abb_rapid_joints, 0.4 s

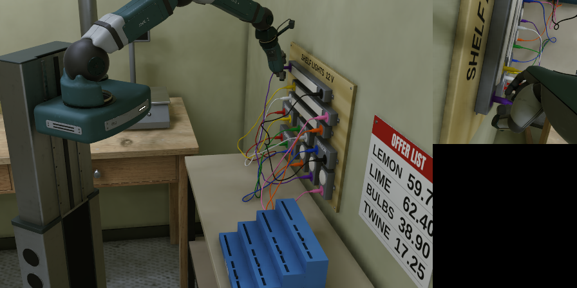R joints -64 55 60 39 150, 390 700 382, 8 87 -48, 21 -49 -85, 14, tips 17 27 106, 17 67 108, 7 43 72. Torso joints 901. Base. Camera 879 -1002 854, -37 83 -41, 91 41 2
MoveAbsJ [-64.5,54.6,60.0,38.8,149.9], vmax, fine, tool0;
g_MoveTo 13.7;
Set_thumb [16.9,26.6,106.5];
Set_index [17.2,67.3,107.7];
Set_middle [6.6,43.3,72.1];
Set_torso [900.7];
Set_base [0.0,0.0,0.0];

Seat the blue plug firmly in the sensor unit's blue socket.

MoveAbsJ [-65.3,39.9,81.9,30.7,147.1], vmax, fine, tool0;
g_MoveTo 12.6;
Set_thumb [16.9,27.1,106.3];
Set_index [17.2,66.4,107.6];
Set_middle [6.6,43.1,73.9];
